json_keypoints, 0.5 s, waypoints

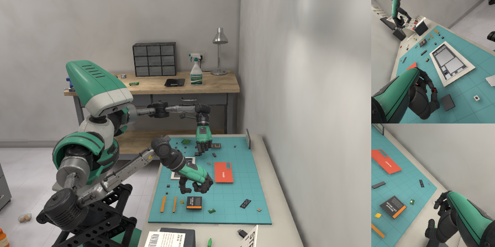R 541 -359 140, 0 0 -100, 98 18 0, 16, tips 17 25 106, 17 69 107, 6 43 74, -10 40 66, -22 39 60. L 546 97 32, 0 1 -100, -2 100 1, 3, tips 18 -33 107, 18 -59 108, 7 -44 64, -10 -41 57, -22 -41 52. Base. Camera 583 -1165 752, -8 91 -40, 100 6 -4
{"right": {"points": [541.1, -359.5, 260.4, 522.8, -362.4, 140.5, 558.4, -355.7, 140.4], "thumb": [16.9, 25.1, 106.0], "index": [17.1, 69.0, 107.4], "middle": [6.1, 43.5, 74.3], "ring": [-9.9, 40.0, 65.7], "little": [-21.6, 38.8, 60.0]}, "left": {"points": [545.6, 95.9, 152.4, 545.5, 108.1, 32.5, 546.1, 84.9, 32.4], "thumb": [17.8, -33.0, 106.6], "index": [18.2, -58.5, 108.3], "middle": [6.5, -43.8, 63.7], "ring": [-9.8, -41.3, 56.8], "little": [-21.5, -40.8, 51.8]}, "base": [0.0, 0.0, 0.000]}

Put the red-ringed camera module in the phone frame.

{"right": {"points": [541.0, -359.5, 260.4, 522.9, -362.3, 140.5, 558.1, -355.7, 140.3], "thumb": [16.8, 24.9, 106.1], "index": [17.1, 69.1, 107.3], "middle": [6.0, 43.6, 74.9], "ring": [-9.4, 40.0, 65.8], "little": [-21.4, 38.8, 60.1]}, "left": {"points": [497.8, 64.9, 144.6, 498.2, 75.8, 24.7, 498.6, 55.7, 24.6], "thumb": [17.8, -39.1, 103.3], "index": [19.5, -51.7, 104.3], "middle": [6.5, -44.6, 63.2], "ring": [-10.6, -42.1, 56.2], "little": [-21.3, -41.5, 51.2]}}
